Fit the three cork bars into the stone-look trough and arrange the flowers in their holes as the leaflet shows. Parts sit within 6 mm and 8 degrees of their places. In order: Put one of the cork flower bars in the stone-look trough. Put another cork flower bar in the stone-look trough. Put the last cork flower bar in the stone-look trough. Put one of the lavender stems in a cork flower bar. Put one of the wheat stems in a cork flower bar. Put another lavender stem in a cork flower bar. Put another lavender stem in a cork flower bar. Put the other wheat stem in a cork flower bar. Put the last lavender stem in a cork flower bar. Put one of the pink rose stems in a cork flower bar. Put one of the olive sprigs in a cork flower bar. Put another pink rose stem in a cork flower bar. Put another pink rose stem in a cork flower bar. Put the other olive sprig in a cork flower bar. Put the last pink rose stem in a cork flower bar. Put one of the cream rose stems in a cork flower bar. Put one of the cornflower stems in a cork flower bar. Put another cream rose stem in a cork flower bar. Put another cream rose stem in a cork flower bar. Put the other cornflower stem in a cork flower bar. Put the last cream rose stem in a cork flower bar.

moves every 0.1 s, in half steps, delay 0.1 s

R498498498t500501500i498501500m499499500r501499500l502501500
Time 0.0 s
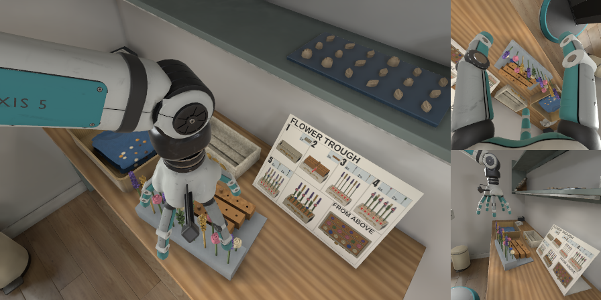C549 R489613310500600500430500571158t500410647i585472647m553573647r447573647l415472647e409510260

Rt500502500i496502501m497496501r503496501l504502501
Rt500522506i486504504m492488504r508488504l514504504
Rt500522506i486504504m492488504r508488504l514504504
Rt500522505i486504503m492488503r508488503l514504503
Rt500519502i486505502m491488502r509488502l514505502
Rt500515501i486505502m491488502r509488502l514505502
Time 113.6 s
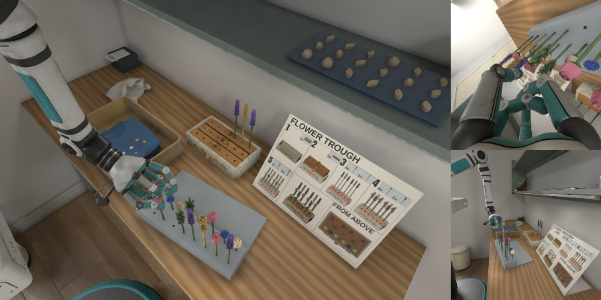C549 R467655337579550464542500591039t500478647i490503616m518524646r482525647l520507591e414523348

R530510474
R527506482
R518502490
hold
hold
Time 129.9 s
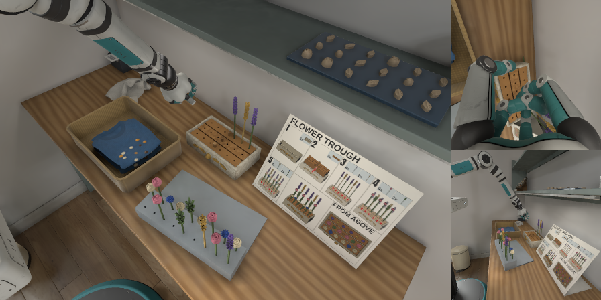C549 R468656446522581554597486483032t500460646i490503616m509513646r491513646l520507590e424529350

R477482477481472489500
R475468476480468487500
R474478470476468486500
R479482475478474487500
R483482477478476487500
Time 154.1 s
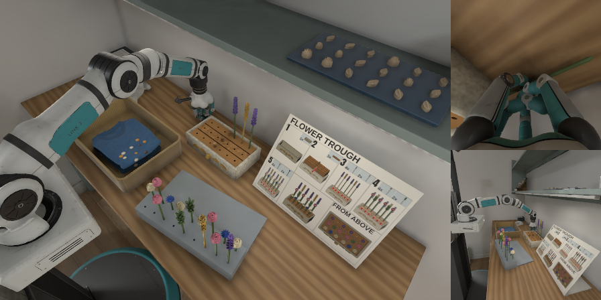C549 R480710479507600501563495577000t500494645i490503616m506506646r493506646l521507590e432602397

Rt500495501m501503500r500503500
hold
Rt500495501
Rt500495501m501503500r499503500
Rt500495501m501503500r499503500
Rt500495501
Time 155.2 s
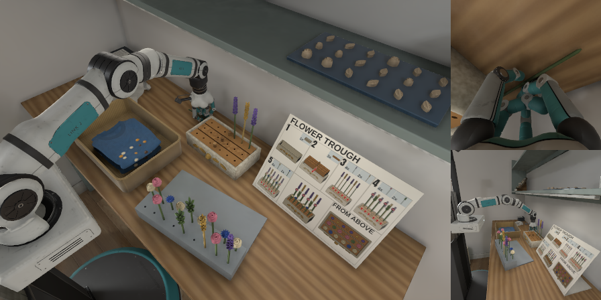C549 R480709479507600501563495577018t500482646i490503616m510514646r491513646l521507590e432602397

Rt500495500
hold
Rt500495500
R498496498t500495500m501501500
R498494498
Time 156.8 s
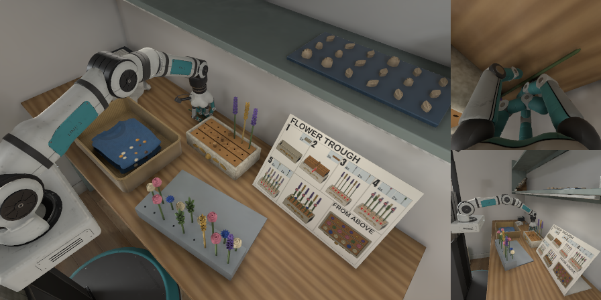C549 R480709479507600501563495577019t500478645i490503616m509513647r491512647l521507590e431601397

Rm499498500r502498500
Rt500501499m499498500r501498500
Rm498498500r501498500
hold
Rt500502499
hold
Rt500501499
hold
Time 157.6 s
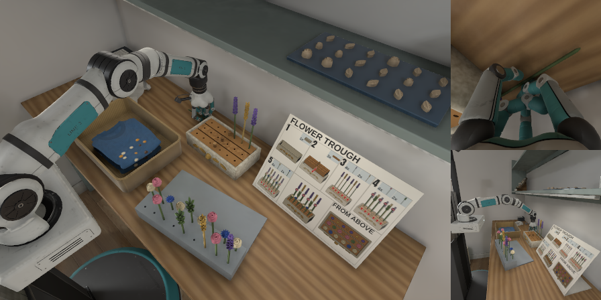C549 R480709479507600501563495577014t500480643i490503616m507510647r492510647l521507590e431601397

Rt500502502m498497499r503497499
hold
Rt500502502m498497499r503497498
Rt500503501m497497498r503496497
Rt500504500r504496497
Rt500505499m496497498
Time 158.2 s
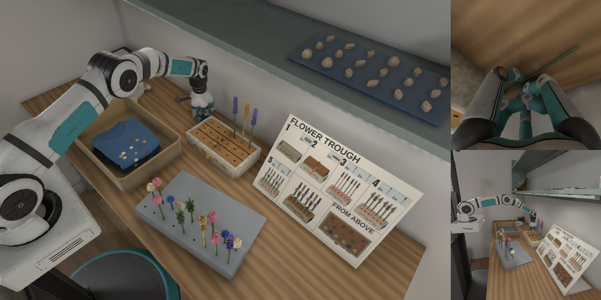C549 R480709479507600501563495577007t500484646i490503616m507507646r494506646l521507590e431601397

Rt500507498
Rt500507497
Rt500507497m496498498
Rt500509495
Rt500508495
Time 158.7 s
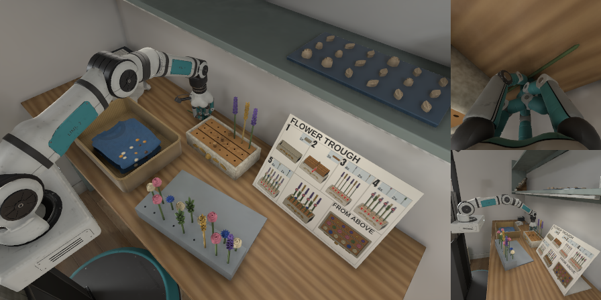C549 R480709479507600501563495577000t500492643i490503616m507506646r494505646l521507590e431601397

hold
hold
hold
hold
hold
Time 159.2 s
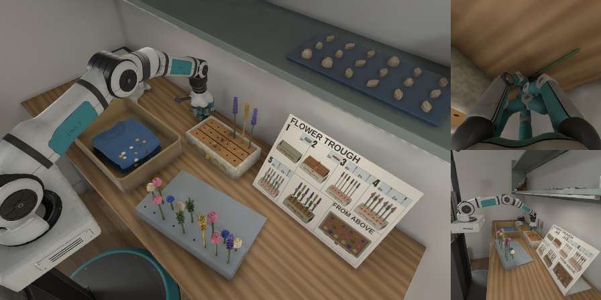C549 R480709479507600501563495577000t500494642i490503616m506507646r494506646l521507590e431601397

hold
hold
R498500500
R494500501
R487500504502500498500
R482500510
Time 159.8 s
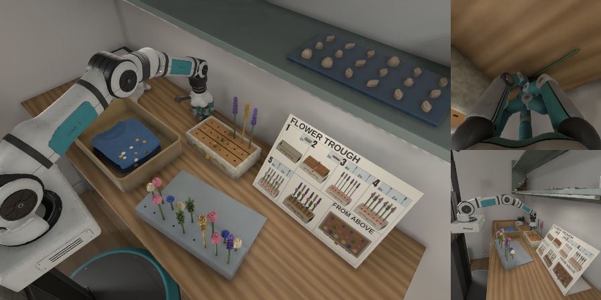C549 R479709479507600501563495577000t500494642i490503616m506507646r494507646l521507590e431602398

R478500513502500498500
R474500514502500498500t500505497
R469500518502500498500
R467500520505500497500
R465500521505500497500
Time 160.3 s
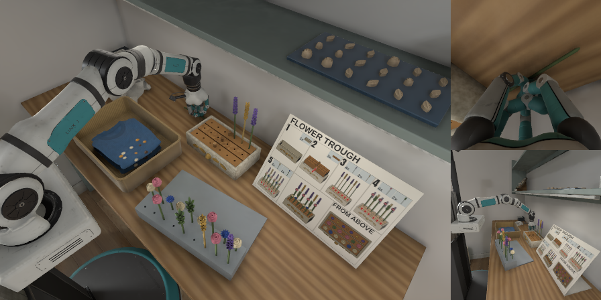C549 R474709483508600503563492577000t500495642i490503616m506507646r494507646l521507590e428601399

R460500523504500499500r505497498
R460500525504500499500
R460500525505500497500r506497497
R462500523505500497500r507498497
R460500523504500499500
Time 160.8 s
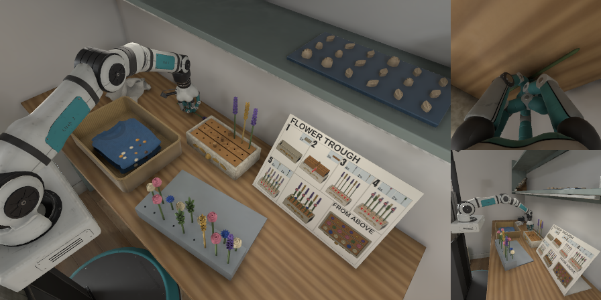C549 R463709491512599507563487576000t500494642i490503616m506507646r494507647l521507590e421600402

R462500523504500499500r506497497
R465500521505500497500r505496497
R469500520505500497500r504496497
R471500516
R476500515502500498500r506497497
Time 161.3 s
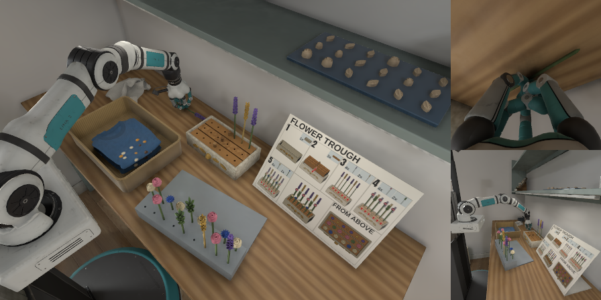C549 R455709497514598510563483576000t500494642i490503616m506507646r494507647l521507590e417601404

R480500511502500498500
R485500506r507498497
R490500503502500500500
Rr506497497
Rr504496497
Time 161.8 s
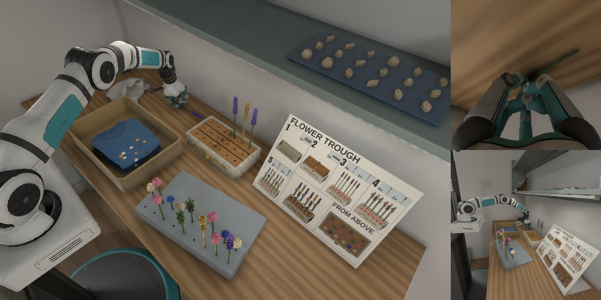C549 R450709500515598512563481575000t500495642i490503616m506507646r494507647l521507590e414602405

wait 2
Rr505496497
Rr506497497
Rr507497497
Rr507498497
Rr505496497
Rt500496500m501503500r499503500
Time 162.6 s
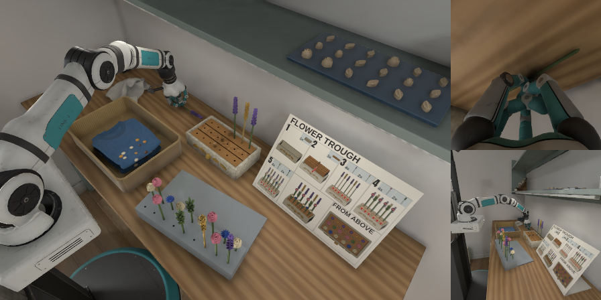C549 R450709500515598512563481575000t500495642i490503616m506507646r494507647l521507590e414602405

Rt500496501
Rt500496501
Rt500496501m501502500r499503500
Rt500496501m501502500
Rt500496501m501502500r499502500
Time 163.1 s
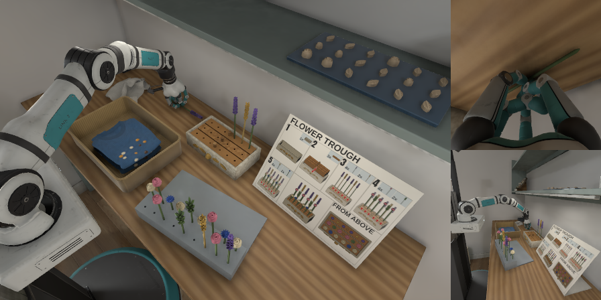C549 R450709500515598512563481576009t500490643i490503616m508511646r492511646l521507590e414602405

Rt500496501m501502500r498502500
Rt500496501m502502500r498502500
Rt500496501m502502500r498502500
Rt500496501m502502500r498502500
Rt500496501m501502500r499502500
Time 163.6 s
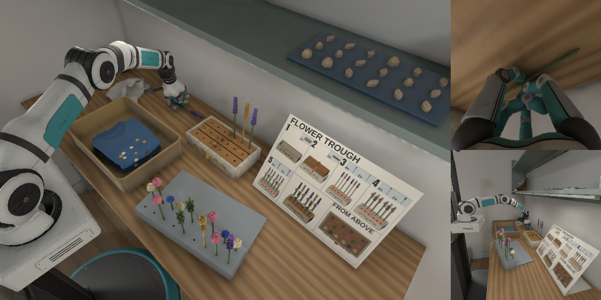C549 R450709500515598512563481576018t500483645i490503616m510513646r490513646l521507590e414602405

Rt500496501m501502500r499502500
Rt500496501m501502500r499502500
R500494498t500496501m502502500r498502500
R500480498t500496501m502502500r498502500
R501464496m502502500r498502500
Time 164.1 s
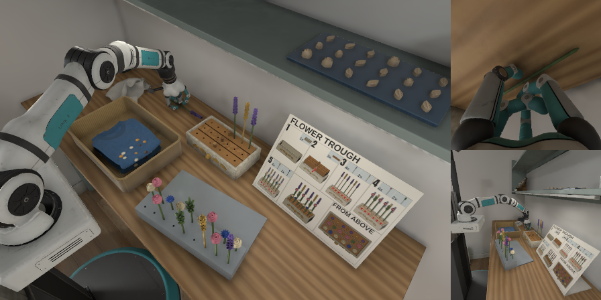C549 R450708500515598512563481576026t500477646i490503616m512516646r488516646l521507590e414602405

R501458494502498502500m501502500r499502500
R507462491501498504500m501503500r499503500
R519474480505498511500m502503500r498503500
R531484470508496517500m502503500r498503500
R544490462511494522500
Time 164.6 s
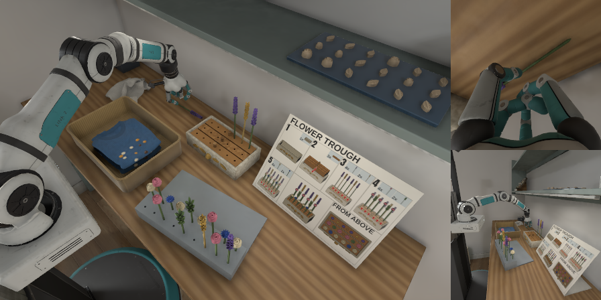C549 R454700497507598516562483576033t500476646i490503616m514520646r486520646l521507590e418592400

R549494456512494526500
R551494453514494526500
R551492453515492524500i497501495
R551488451515492522500
R552484449517492521500
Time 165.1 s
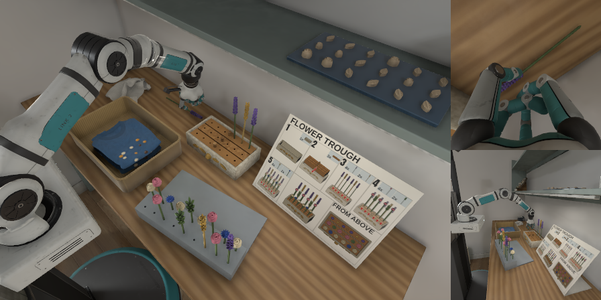C549 R466698486485595527561487578035t500476646i490503616m515521646r485521646l521507590e429587393

R547480452516494516500
R540482463510494512500
R521496481505496507500
R505512495
R493522503
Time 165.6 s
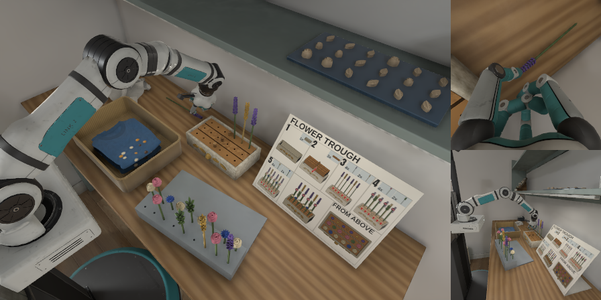C549 R475696478473589536559486580035t500476646i490503616m515521646r485521646l521507590e439585386

R491524509
R493514505502500500500
hold
hold
hold
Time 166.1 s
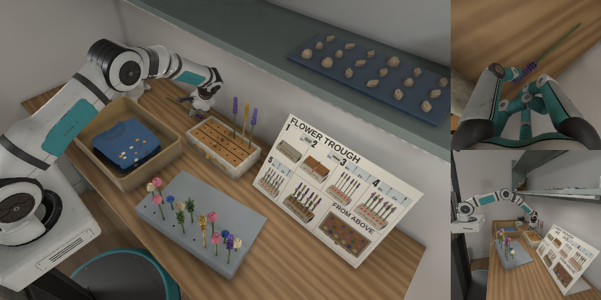C549 R474700479473589536559486580035t500476646i490503616m515521646r485521646l521507590e439588388

hold
R493510503496504499500
R489520508492506497500
R486522510495506495500
R489520508496506497500
R491520507
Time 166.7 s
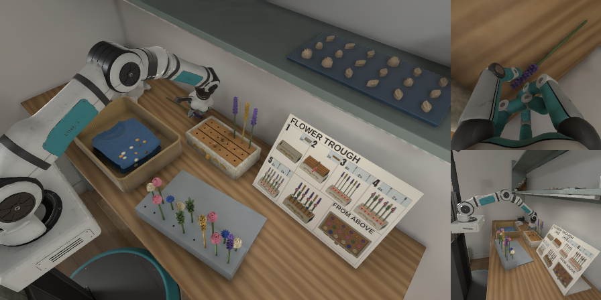C549 R471704481476591534562488578035t500476646i490503616m515521646r485521646l521507590e437592390

R493520505
R495514503500500498500
R496508499
R498504500500500500500
R498504500r499500501
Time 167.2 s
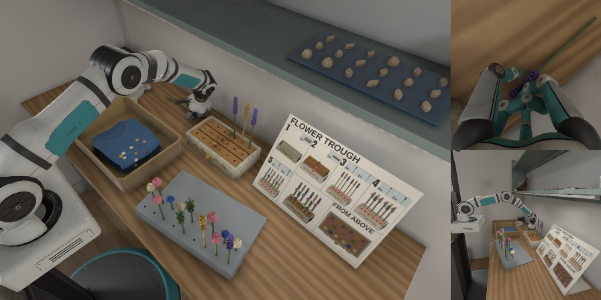C549 R470709483477592533562488577034t500476646i490503616m515521646r485521646l521507590e437595392

hold
hold
R498504498r498501501
Rr497502501
Rr496503502
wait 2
R498502498
R498500498
Rr499501501
Rr499502501
Rt500499500r498503501
hold
Rr498504501
hold
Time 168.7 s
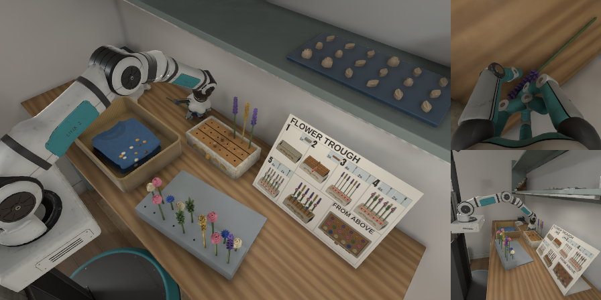C549 R470709483477592533562488577035t500476646i490503616m515521646r485521646l521507590e437595392

Rt500502501m498498500r502498500
Rt500504500
hold
Rt500502500m499498500
Rt500500501m499498500r500500501
Rt500499501m499498500
Rm499498500
Rm499498500
Rt500498501m498498500
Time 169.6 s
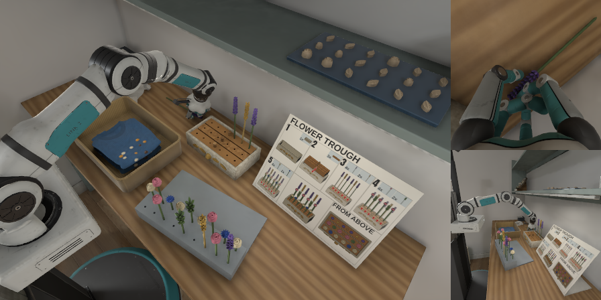C549 R470709483477592533562488577027t500480646i490503616m512517646r487519646l521507590e437595392

Rm498498500r500501501
hold
hold
hold
hold
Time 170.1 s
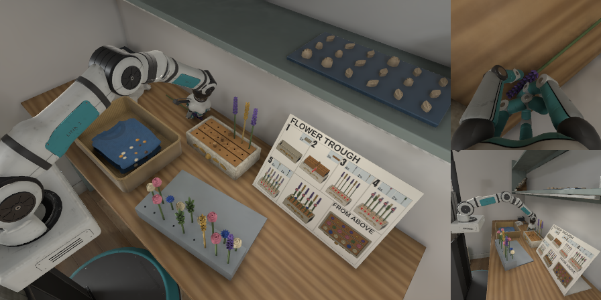C549 R470709483477592533563488577025t500480646i490503616m511515646r488519647l521507590e437595392

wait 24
R500498498
hold
Rm498497499
Rr500500501
Rr501499500
Rm498497499
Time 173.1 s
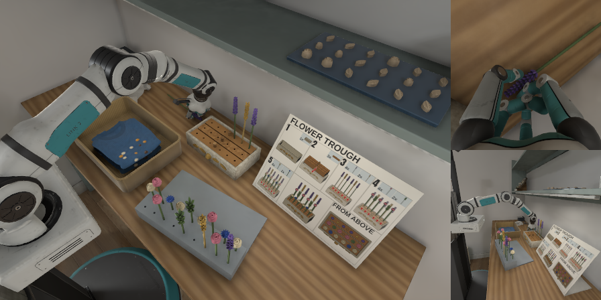C549 R470709483477592533562488577023t500479647i490503616m509513646r488519647l521507590e437595392

Rt500500501m498497499
Rm498497499r501499500
Rm498497499
R500498498m498497499
Rm499496499
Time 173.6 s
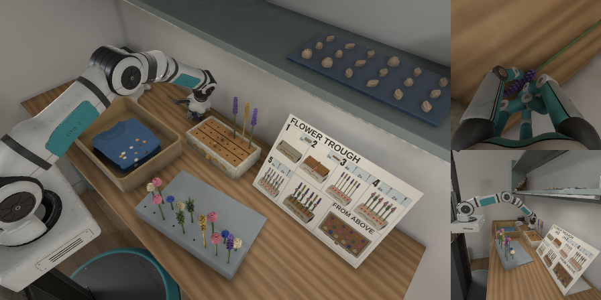C549 R470708483477592533562488577020t500479647i490503616m507510645r489518647l521507590e437595392

Rm499496499
R500498498m499497499
hold
Rt500495500m502502500r497501500
hold
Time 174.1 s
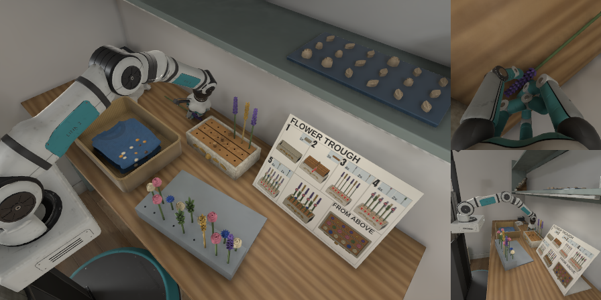C549 R470708483477592533562488577019t500479648i490503616m507508645r489518647l521507590e437595392

hold
Rt500495500m501502500r498502500
Rm501502500
Rt500495500m501502500r499502500
Rt500495500m501502500r499502500
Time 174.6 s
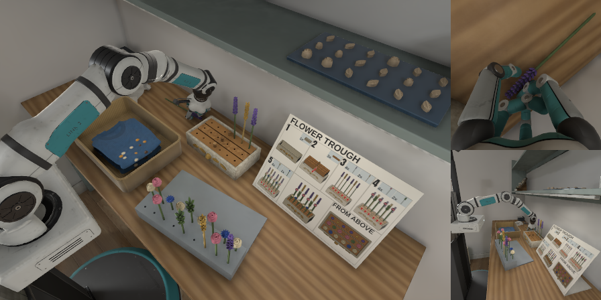C549 R470708483477592533562488577028t500473647i490503616m509512645r486520647l521507590e437595392

Rm501502500
Rt500495500m501502500r499501500
Rt500496499m502502500
Rt500496499m502502500
Rt500495501m502502500
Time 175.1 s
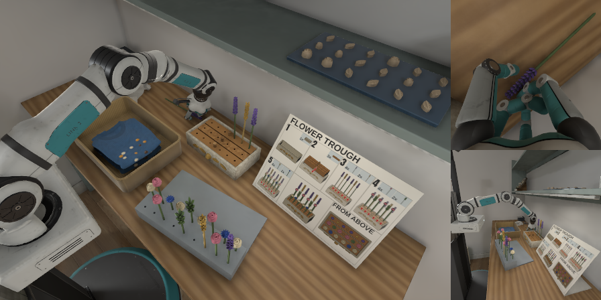C549 R470709483477592533562488577036t500467645i490503616m511514645r485521647l521507590e437595392

Rt500500501m501502500r499501500
R499496496498500500500t500503501m501502500
R499494496494500497500t500504500m501502500
R498492498489500492500t500503500m502502500
R499494496486500488500t500502500m502503501
R497498493486500488500m503504501
